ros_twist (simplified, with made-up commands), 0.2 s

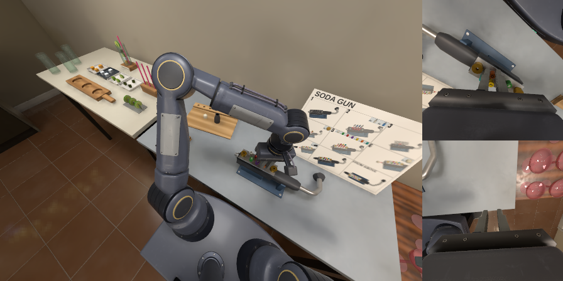R 267 -421 182, 0 0 -100, -1 -100 0, 20. L 344 -8 125, -1 0 -100, -50 87 0, 13. Base. Head 33 54. Camera 33 38 620, 49 31 -81, 54 -84 0

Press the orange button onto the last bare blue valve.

right_twist: {linear: {x: 0.000, y: 0.000, z: 0.000}, angular: {x: 0.00, y: 0.00, z: 0.00}}
right_gripper: {position: 0.020}
left_twist: {linear: {x: 0.003, y: 0.000, z: -0.041}, angular: {x: 0.00, y: 0.00, z: 0.00}}
left_gripper: {position: 0.000}
cmd_vel: {linear: {x: 0.000, y: 0.000}, angular: {z: 0.00}}
head: {pan: 0.00, tilt: 0.00}
